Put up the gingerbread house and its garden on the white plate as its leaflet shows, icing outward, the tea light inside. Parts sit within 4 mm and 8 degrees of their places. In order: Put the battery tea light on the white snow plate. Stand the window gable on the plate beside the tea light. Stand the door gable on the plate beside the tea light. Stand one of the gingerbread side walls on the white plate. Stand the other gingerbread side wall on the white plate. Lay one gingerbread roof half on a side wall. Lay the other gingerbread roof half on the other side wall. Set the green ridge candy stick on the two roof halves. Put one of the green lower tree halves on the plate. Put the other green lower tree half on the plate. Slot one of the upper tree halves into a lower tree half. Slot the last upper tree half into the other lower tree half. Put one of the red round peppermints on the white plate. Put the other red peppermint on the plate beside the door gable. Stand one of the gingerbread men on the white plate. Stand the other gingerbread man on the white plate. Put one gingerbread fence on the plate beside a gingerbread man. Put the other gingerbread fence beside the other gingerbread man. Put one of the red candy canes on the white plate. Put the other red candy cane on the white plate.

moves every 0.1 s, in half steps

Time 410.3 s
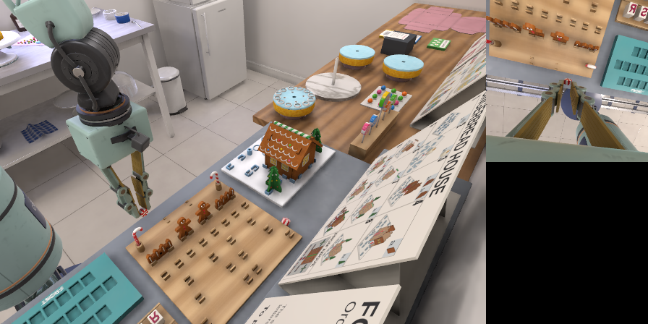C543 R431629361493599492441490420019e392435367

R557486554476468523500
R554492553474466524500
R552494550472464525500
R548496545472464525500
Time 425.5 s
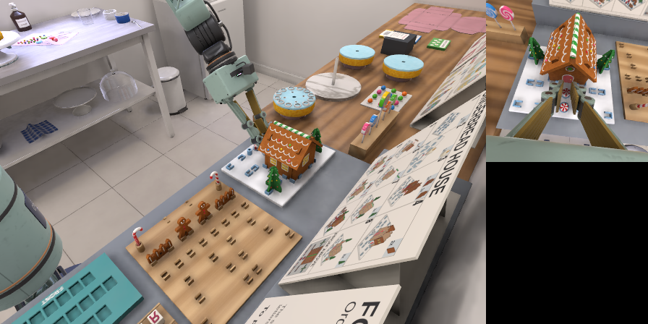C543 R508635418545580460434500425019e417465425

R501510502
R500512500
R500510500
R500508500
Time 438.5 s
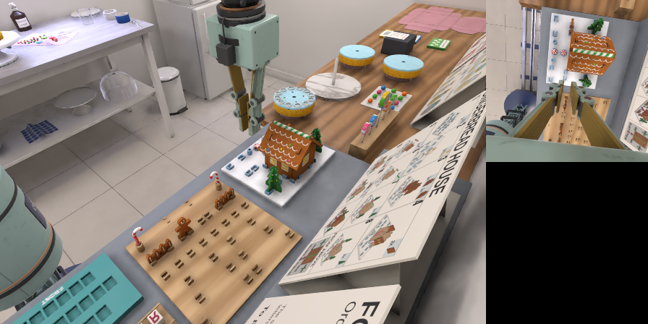C543 R495602394502600501574499433018e404443383

R418510405498502505500
R421514406
R421518406
R419522406
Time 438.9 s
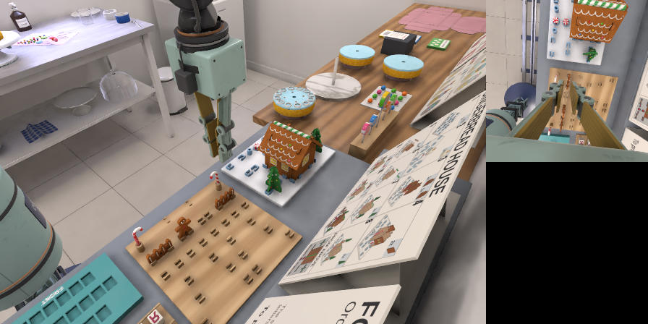C543 R478605374501600501574500432018e395437373

R422528407
R423534409
R424544413
R431550421496502502500
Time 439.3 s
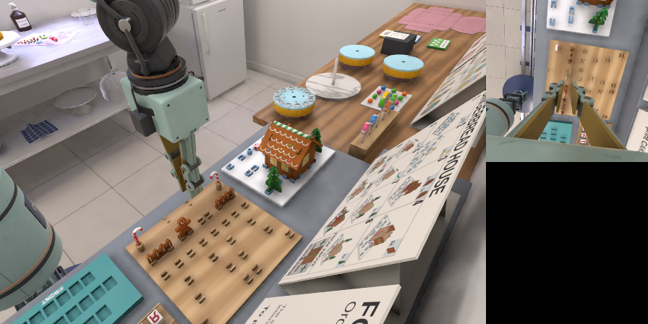C543 R462613355501600502573500432018e391434363

R451550442
R472546467
R489534488
R497522495
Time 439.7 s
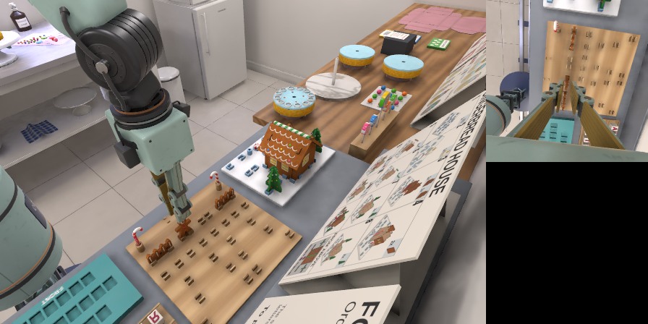C543 R457621348501600501573500432018e394436358

R499510498
R500504500
hold
hold
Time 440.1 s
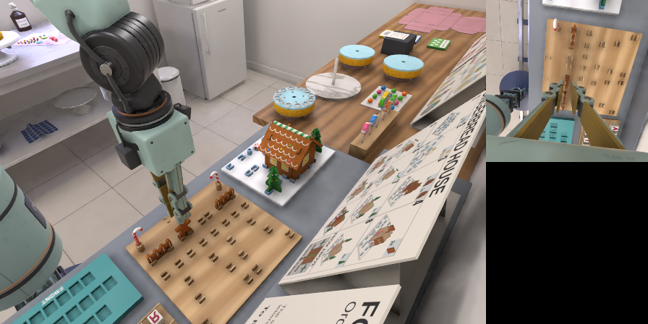C543 R457622348500600500573500432018e395437358

R500508500
R498518501
R500534500
R500542500
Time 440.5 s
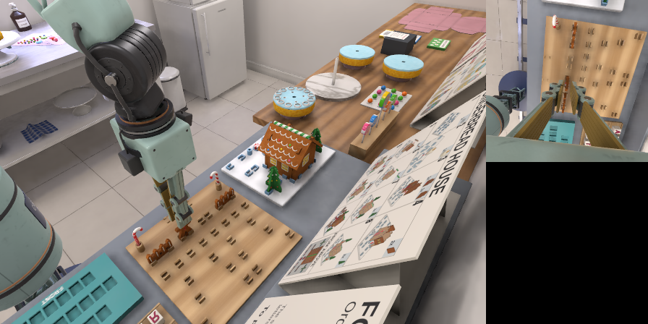C543 R457627348500600500573500432018e398439357

R500538500
R500524500
R500510500
hold
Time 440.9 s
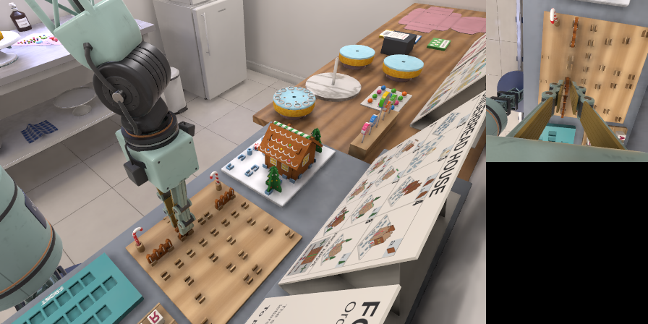C543 R457631348500600500573500432018e403442357

hold
R500500500500500500489
hold
hold
hold
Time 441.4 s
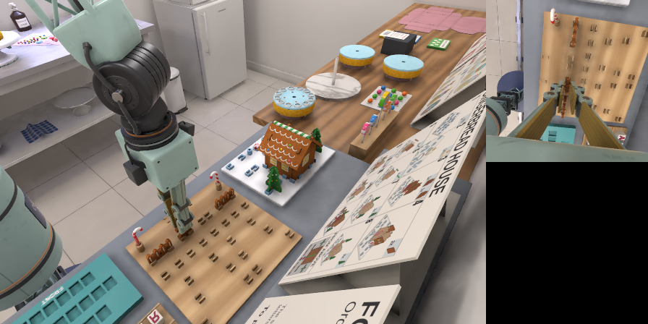C543 R457631348500600500573500432006e403442357

hold
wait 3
R500490500
R500480500
R501466502
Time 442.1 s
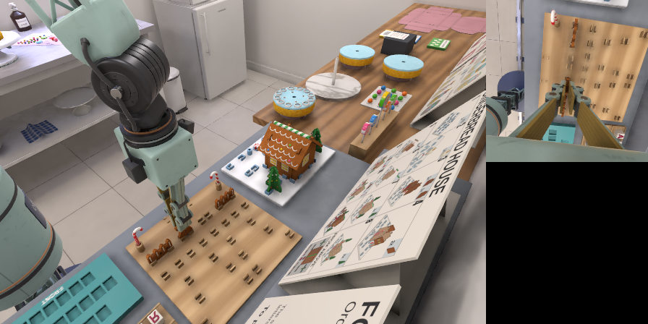C543 R457629348500600500573500432007e401441357

R504460504
R517452520
R532452542
R550454564
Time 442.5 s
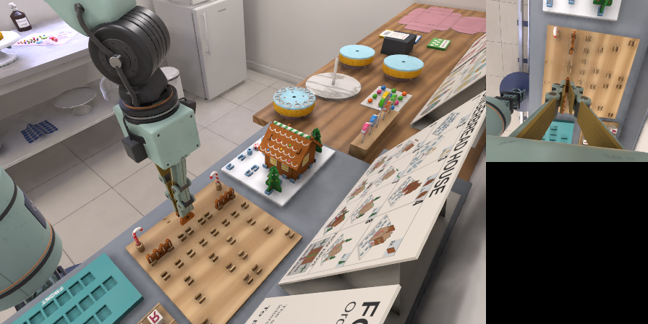C543 R460620353500600500573500432007e395437361

R563458576500498500500
R569462584
R571468587
R573474586503498501500
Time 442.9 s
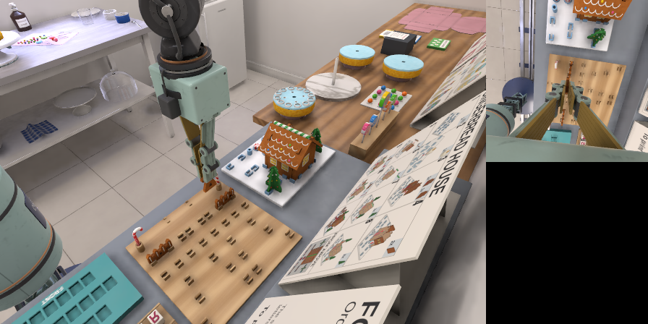C543 R474611370500600499573499432007e397437371

R573480586
R574486588504498498500
R572490589
R563500580
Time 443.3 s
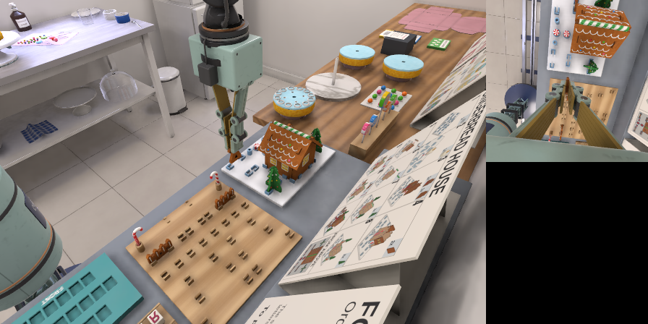C543 R489607389499600499574500433007e404442381

R553514565
R534534541
R517554520
R504572504
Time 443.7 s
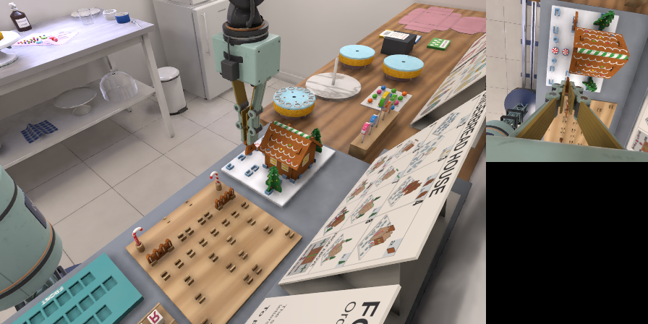C543 R496612398499600499574500433007e412449386

R500576500
R501562497
R499540498
R499518498
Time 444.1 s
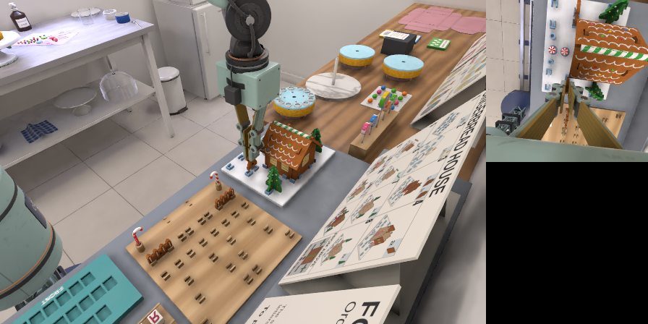C543 R497625398499600500574500433007e418455387

hold
hold
hold
hold
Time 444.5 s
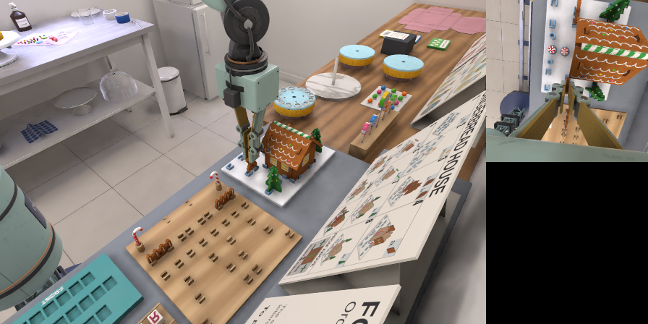C543 R497627398500600500574500433007e419455387

R500504500
R500508500
R500510500
R500510500
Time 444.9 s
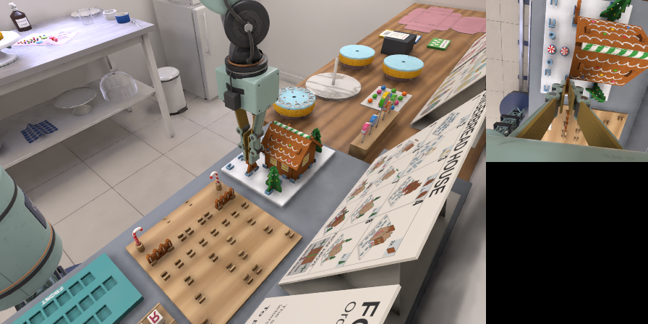C543 R497628398500600500574500433007e419455387

R500510500
R500512500
hold
hold
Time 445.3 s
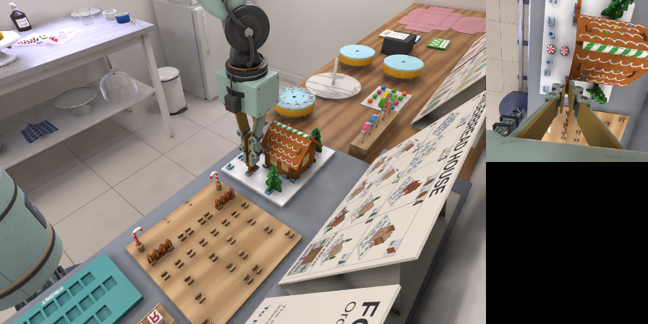C543 R497630398500600500574500433007e420456387

hold
R500500500500498500511
hold
hold
hold
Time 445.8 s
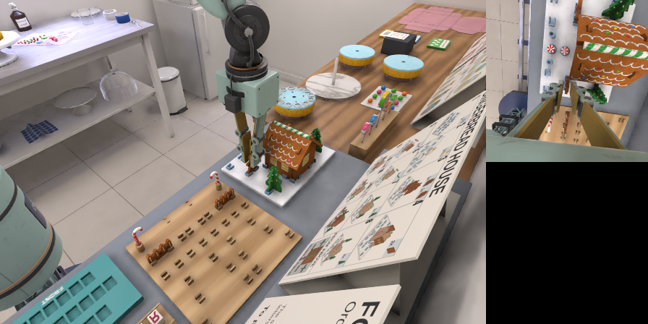C543 R497630398500600500575500434018e420456387

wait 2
R500488500
R500472500
R500452500
R499442498
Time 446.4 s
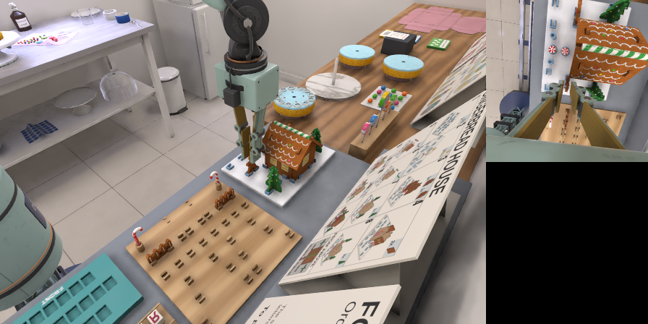C543 R497626398500600500575500434018e417453386

R491444487
R478458469
R459480440500502500500
R442504417499504503500
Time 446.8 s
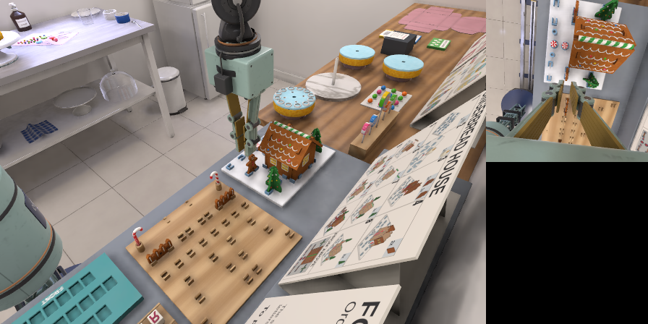C543 R494616394501600500575500434018e410447382

R437528406
R440546412499502503500
R455552438498502501500
R473548464
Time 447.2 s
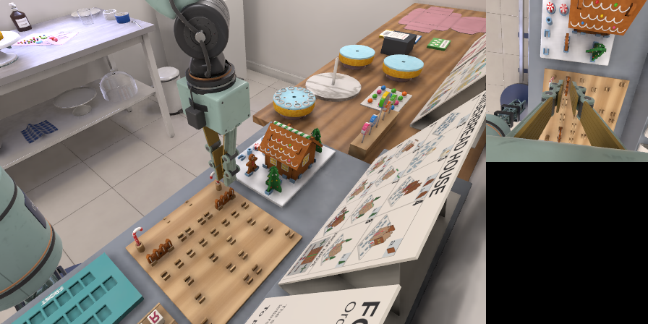C543 R480624374501600501573500432018e408445372

R488536486
R497522495
hold
hold
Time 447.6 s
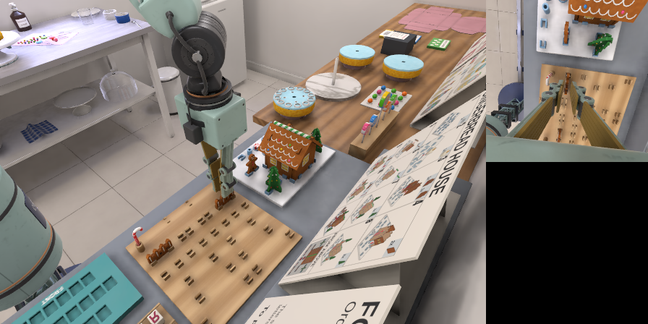C543 R479629372500600500573500432018e412448371

hold
hold
R500508500
R498516501
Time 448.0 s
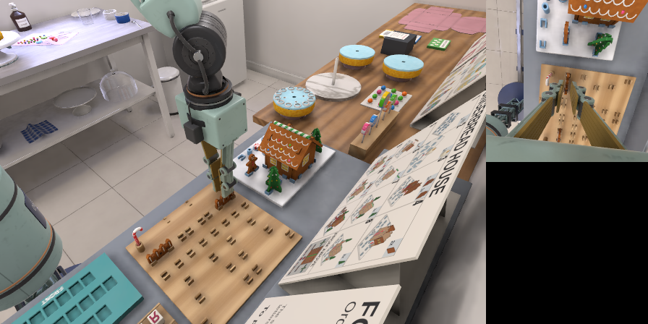C543 R479630372500600500573500432018e412448372

R500526500
R500532500
R500530500
R500520500
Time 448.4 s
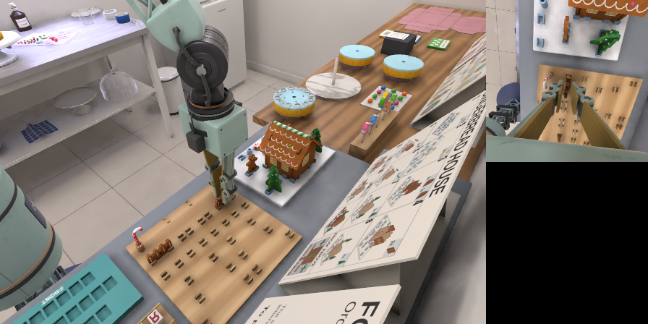C543 R479636372500600500573500432018e416451372

R498508501
hold
hold
R500500500500500500490
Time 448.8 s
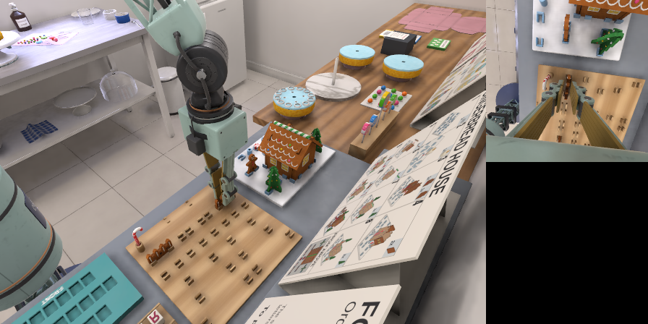C543 R479637372500600500573500432018e417452372

hold
hold
hold
hold
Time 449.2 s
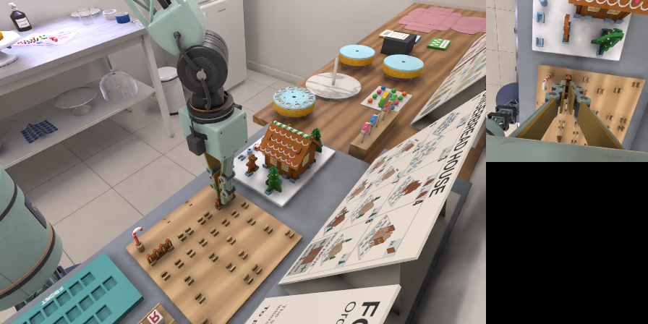C543 R479637372500600500573500432007e417452372

hold
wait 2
R500488500
R500474500
R501456502
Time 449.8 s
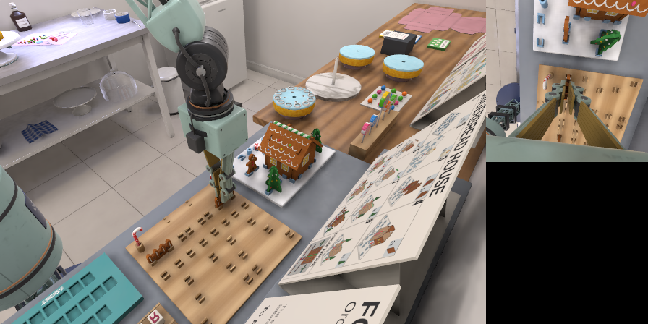C543 R479634372500600500573500432007e415451372

R507446510
R521438537502500499500
R536436567
R548446590502500499500
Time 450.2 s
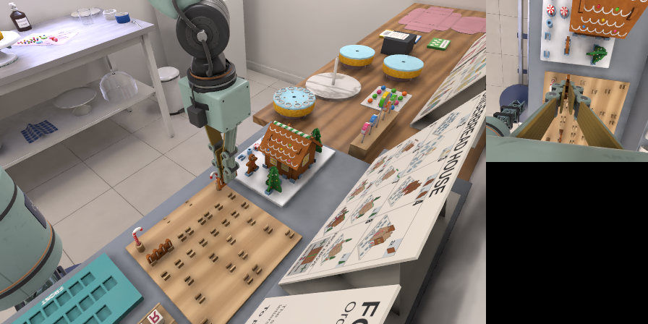C543 R483622379501600500573499432007e408445376

R557458604
R559470612504498498500
R560480615507498496500
R561490617509498495500
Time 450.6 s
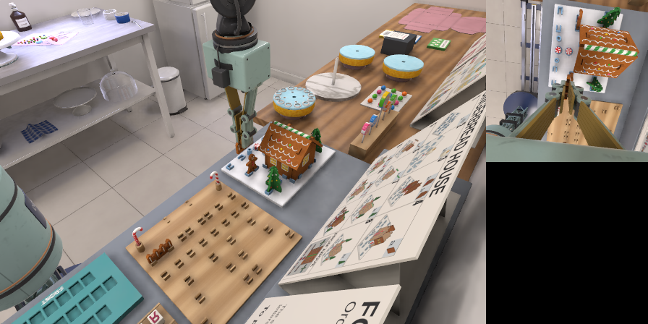C543 R494614402502600501574499432007e410447387

R563500616508498494500
R563512616
R559524612506498495500
R556542606508498494500
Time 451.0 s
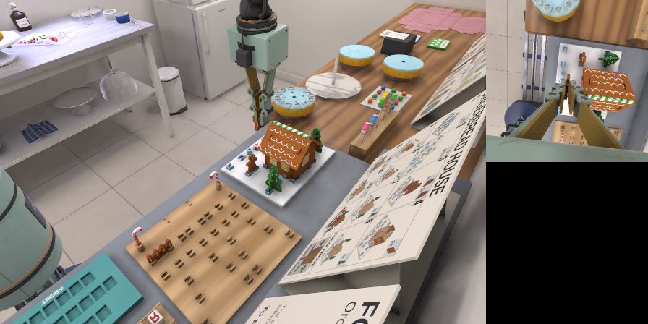C543 R507616426503600503574500433007e417455399

R550558594
R536568567506500495500
R522568538
R509548513
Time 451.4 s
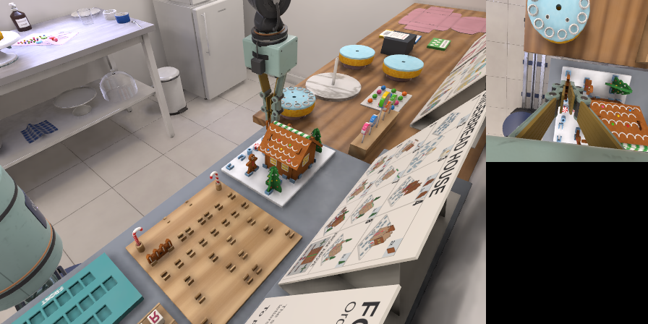C543 R515628441504600505574500433007e426467409

R504530504
R500514500
R500506500
hold
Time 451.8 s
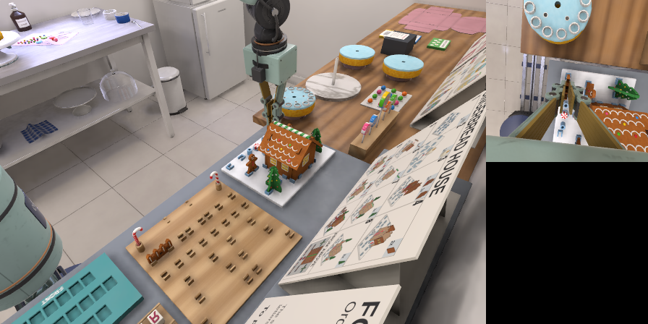C543 R515632441506600507575500433007e427468409

hold
hold
R500504500
R500510500
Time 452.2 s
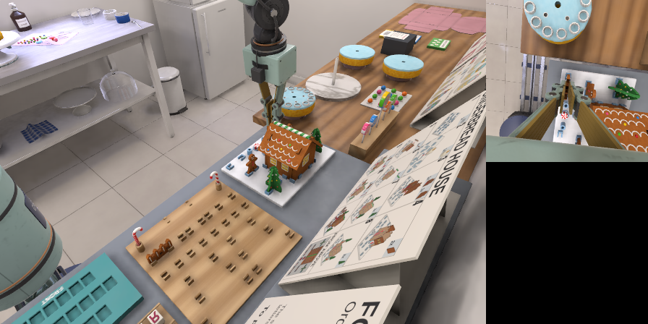C543 R515633441506600507575500433007e427468409

R499512498
R496510497
R497508499496500502500
R501506502494500505500
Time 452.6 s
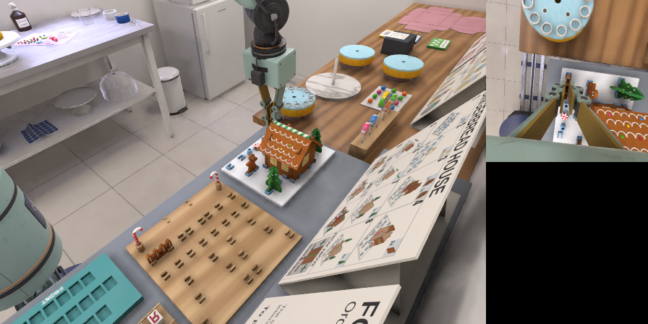C543 R515635441505600505575500433007e428469409

R504508504491500509500
R504506504491500509500
R502506504492500506500
hold
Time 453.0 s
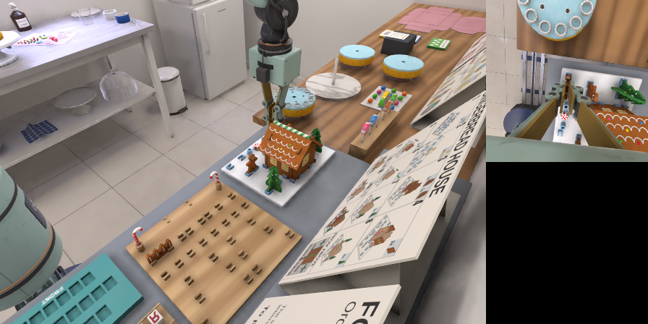C543 R515636442500600499575500433007e431474412

hold
R500500500500500500511
hold
hold
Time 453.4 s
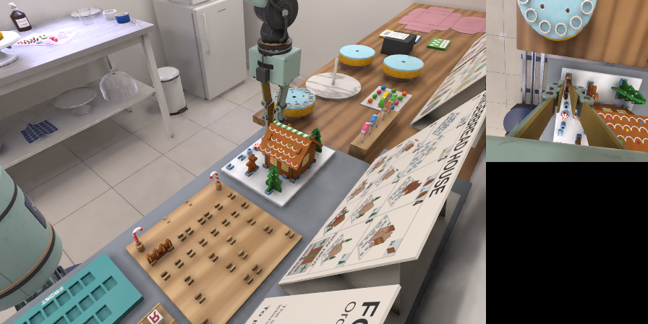C543 R515636442500600499575500433016e431474413

hold
hold
hold
R500488500
R500476500
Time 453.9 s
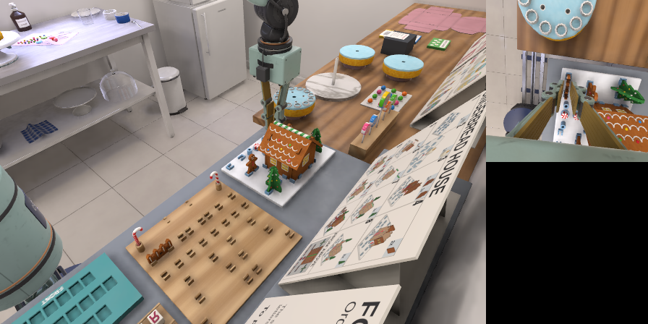C543 R515635442500600499575500433018e431474413

R500458500
R498448496
R487446479
R473452460
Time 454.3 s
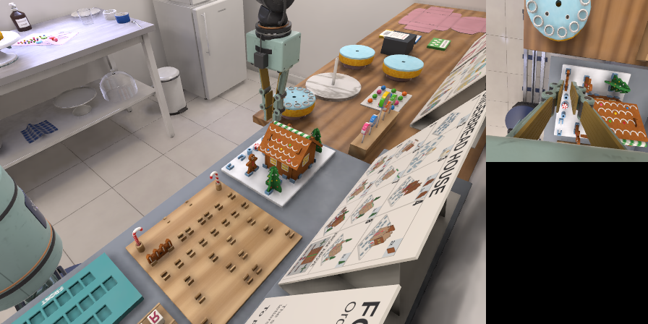C543 R514624439500600499575499433018e426468410

R455460433
R440468412
R432478400
R430486397
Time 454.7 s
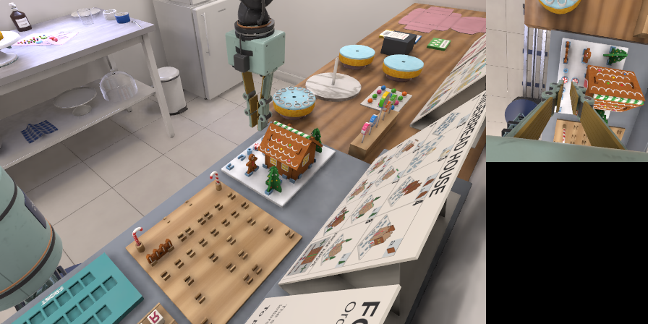C543 R501618420501600500575499433018e417455400

R430492397499502503500
R430494397
R431496398
R431500398
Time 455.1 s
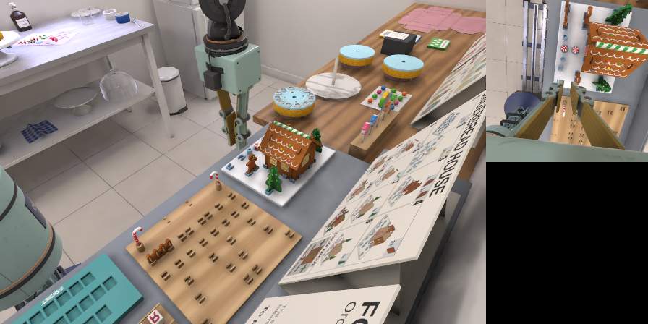C543 R486617398502600501574500433018e408446387

R432504396
R432504396497502504500
R430506397
R431508398
